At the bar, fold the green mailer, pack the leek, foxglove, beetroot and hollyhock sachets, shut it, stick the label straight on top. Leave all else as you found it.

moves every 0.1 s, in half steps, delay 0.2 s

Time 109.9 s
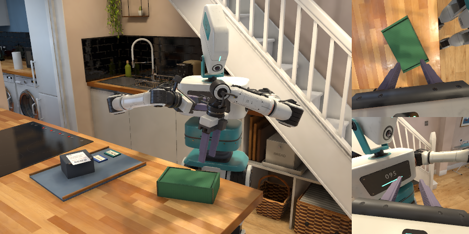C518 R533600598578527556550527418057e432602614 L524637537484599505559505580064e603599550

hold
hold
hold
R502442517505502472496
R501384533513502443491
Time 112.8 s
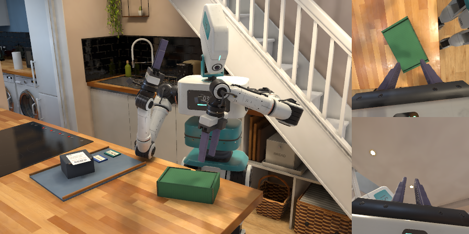C518 R488531596535407508516497401026e459661623 L524636537484599505559506580064e603598549

R500502500
hold
hold
R501500498
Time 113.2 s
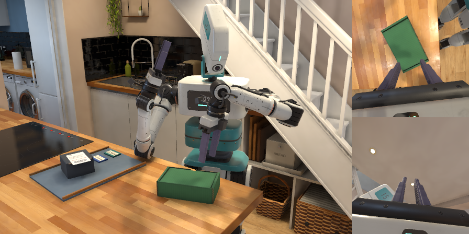C518 R491532595538408509519498402026e458661623 L525637537484599505559505580064e603599550

R502500494500504500500
R507500483504510501500
R511502468508518502500e483498508
R514506454512528503500e474496512
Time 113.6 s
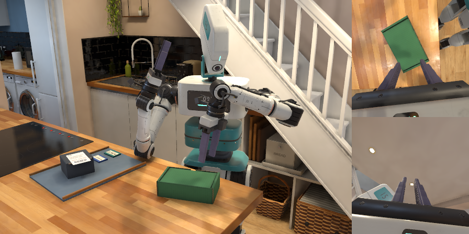C518 R491532594538408508516498401026e458661623 L524637537484599505559505580064e603598550

R516512440515536506500e467494516
R519520427518544509500e460490518
R517530413519552513500e455486521
R511542404522560518500e450482526
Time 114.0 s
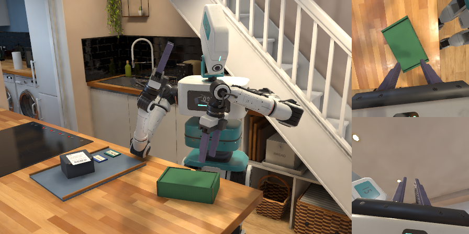C518 R494534583541409490493508401026e453660625 L524637537484599505559505580064e603599550

R503558395524568525500
R493576393525574531500
R477592392527578540500e442472539
R457608396529580547500e439466544
